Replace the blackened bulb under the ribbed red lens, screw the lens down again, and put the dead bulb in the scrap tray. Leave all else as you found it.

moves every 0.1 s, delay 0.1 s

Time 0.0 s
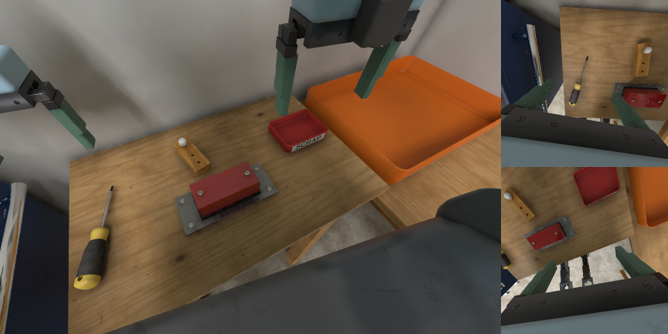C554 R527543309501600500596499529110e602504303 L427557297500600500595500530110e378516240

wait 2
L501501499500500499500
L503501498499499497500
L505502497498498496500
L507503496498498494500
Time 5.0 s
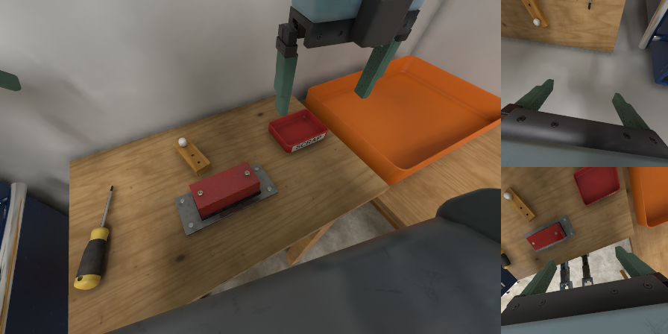C554 R527543309501600500596499529110e602504303 L404546308501582557404516479110e366522214

L497518466479505504500
L498514467480506503500e501495499
L498510468482506503500e501494498
L498507470484506502500
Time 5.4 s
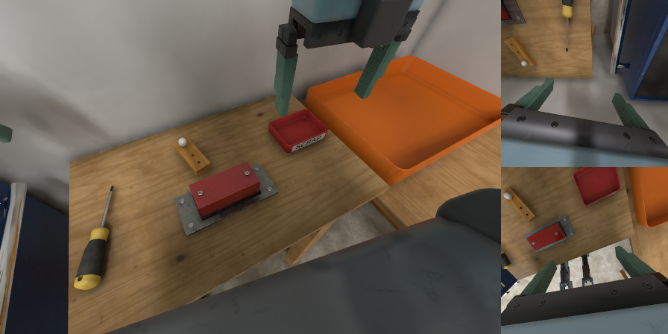C554 R527543309501600500596499529110e602504303 L403552293500595530401505484110e366521213

L498506472485505501500
L498505476487505501500
L499503479489505501500
L499501482490505501500
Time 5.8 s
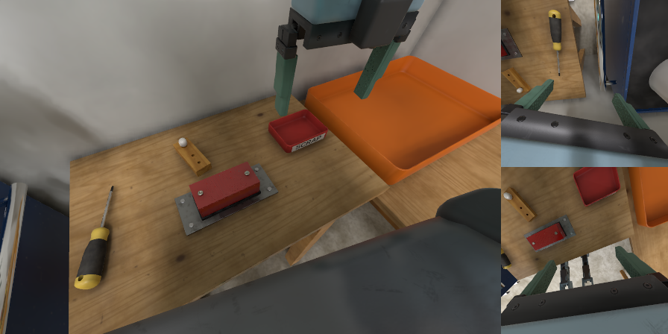C554 R527544309501600500596499529110e602504303 L403554282500599511400501492110e366521212

L499500485492504501500e501496499
L499500488494503500500e501496498
L500500491495502500500
L500500495
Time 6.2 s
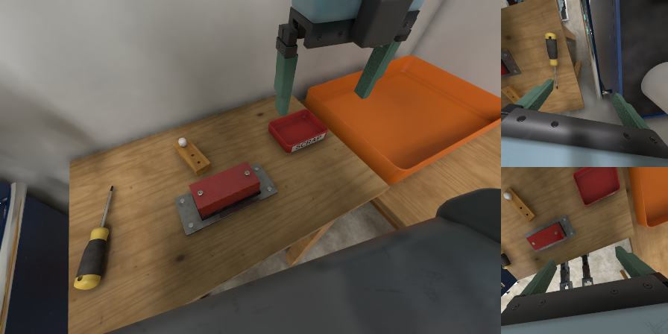C554 R527543309501600500596499529110e602504303 L402554277500600501400500497110e366520212

hold
hold
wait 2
R498500498499500501500
R496501495497501502500
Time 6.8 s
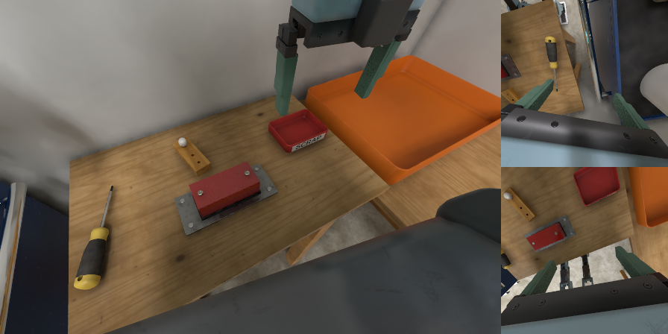C554 R527543308500600499596500529110e602504303 L402554276500600500400500497110e366520212

R495501492495501503500
R493500489494501505500
R490499486492502506500e502500499
R488499483490503507500e502500499
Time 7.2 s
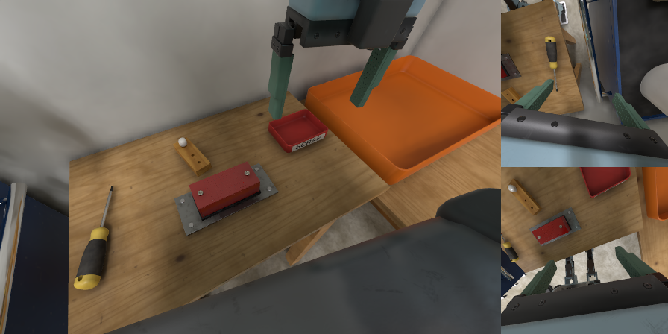C554 R524543304493599490596509527110e602505303 L402554276500600500400500497110e366520212

R486497481488503508500e502502500
R484495478486504509500e502504501
R483492476484505510500e502505501
R482488475482506511500e502505501
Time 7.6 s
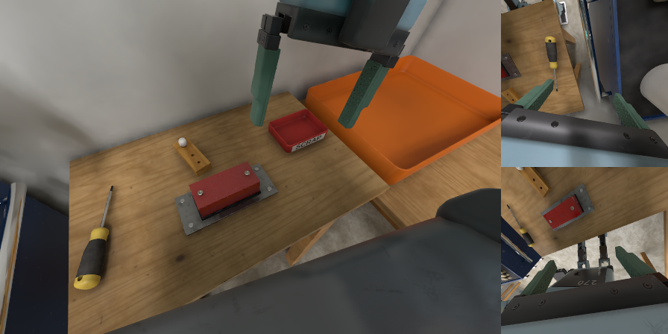C554 R517541294479594472595527517110e603506303 L402554276500600500400500497110e366520212

R480484474480507511500e503505501
R479480474478508511500e503505501
R479476475476509511500e503506501
R479470476474510511500e504507501
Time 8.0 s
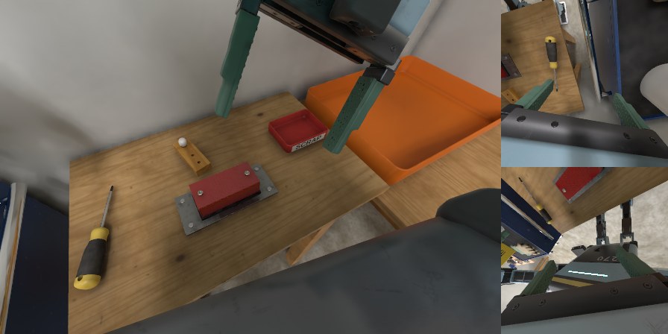C554 R507533283459575448589544494110e604508304 L402554276500600500400500497110e366520212

R479465480472512510500e505508501
R479460485470513509500e504507501
R480457491469514509500e504508501
R480454498467515508500e505509501
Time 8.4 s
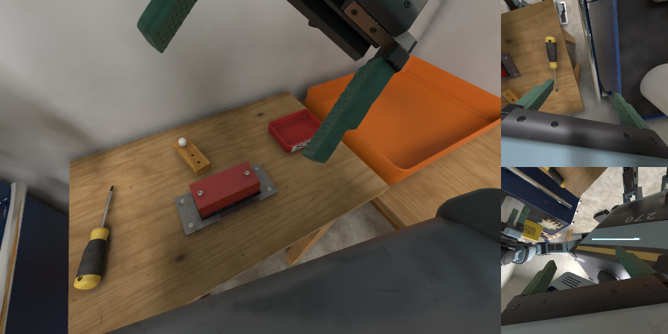C554 R498516276439541432578546457110e606511304 L402554276500600500400500497110e366520212

R482453506465515506500e504508501
R484454514464515504500e504508501
R485456522462516503500e505508500
R487459529460516501500e505509500
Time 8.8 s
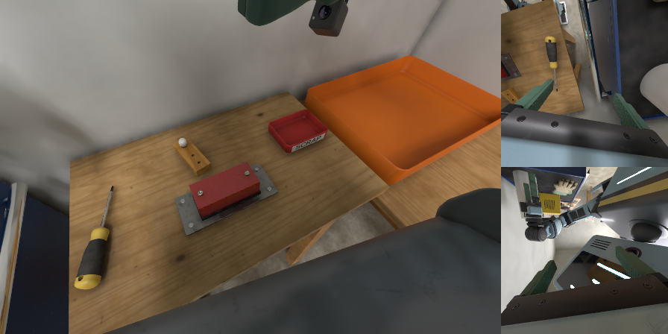C554 R490496282421499439561517422110e608514304 L402554276500600500400500497110e366520212

R488465536457516498500e504508500
R488472542454515495500e505507500
R489482545451514492500
R490492545449513490500
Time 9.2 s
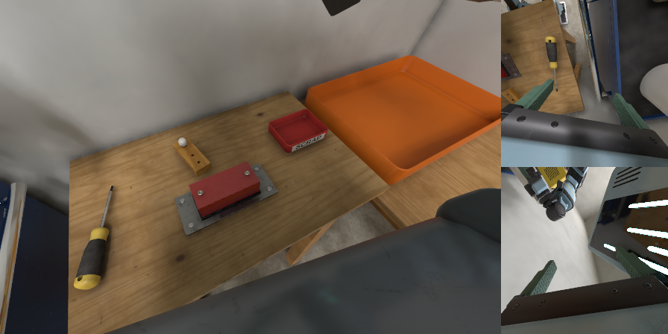C554 R485483300409473469540456420110e609517304 L402554276500600500400500497110e366520212

R490503541448511488500
R491512534448509487500
R492520527448508487500
R493525521450508487500
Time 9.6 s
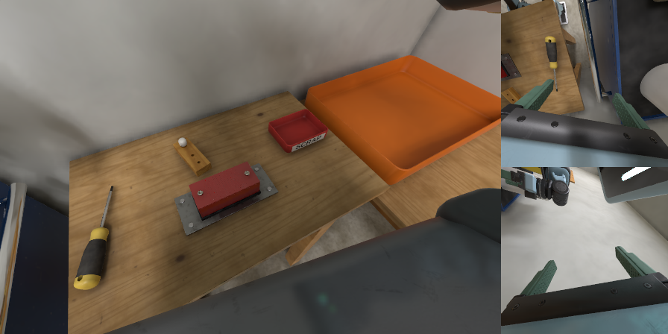C554 R482488315402480504518405474110e609517304 L402554276500600500400500497110e366520212

R495529514453508488500e498496500
R498530508456508489500
R500531504459509490500
R502532501461510490500e498496500
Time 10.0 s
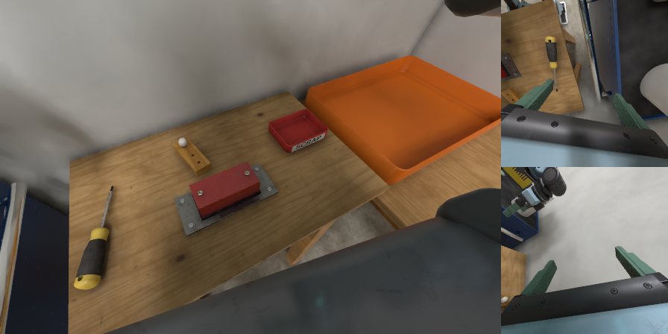C554 R480501319403506522503408539110e608516305 L402554276500600500400500497110e366520212

R505532499464510490500e498495499
R507531496466511491500e500496499
R508530494468512491500
R509529493471513491500
